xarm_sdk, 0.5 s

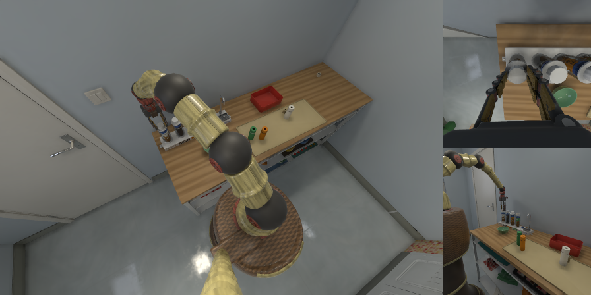R 753 204 222, 1 0 -100, 5 -100 0, 49. Base. Camera 39 164 1054, 41 -23 -88, -48 -88 1
arm.set_servo_cartesian([752.7, 204.1, 221.9, 180.0, -0.4, 3.0])
arm.set_gripper_position(313)
base.move(0.0, 0.0, 0.0)

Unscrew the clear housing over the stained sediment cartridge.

arm.set_servo_cartesian([753.5, 204.2, 222.3, 179.9, -0.3, -14.3])
arm.set_gripper_position(334)
base.move(0.1, 0.1, 0.0)
